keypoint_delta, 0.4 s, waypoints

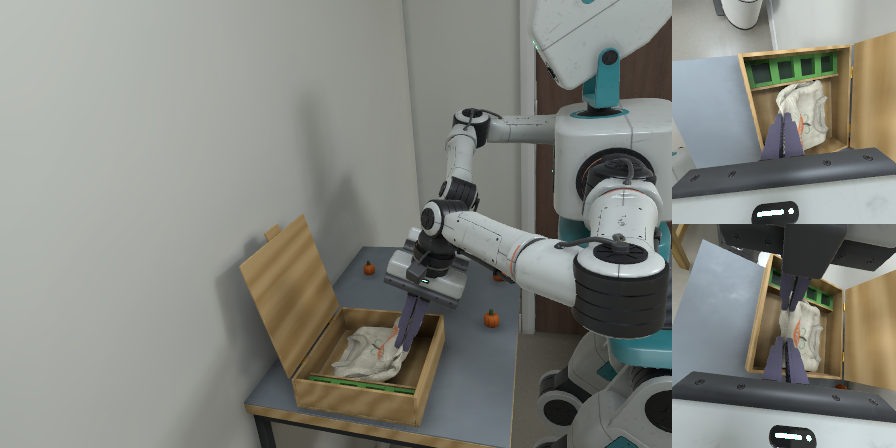R 84 522 842, -47 81 -35, -87 -35 34, 6. L 53 524 764, -33 94 13, -87 -35 34, 4. Base. Camera 609, -5 34 94, 99 14 0

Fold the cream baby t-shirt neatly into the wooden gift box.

R500508499522505491512508495 L498507500525511490518504493 B500500500
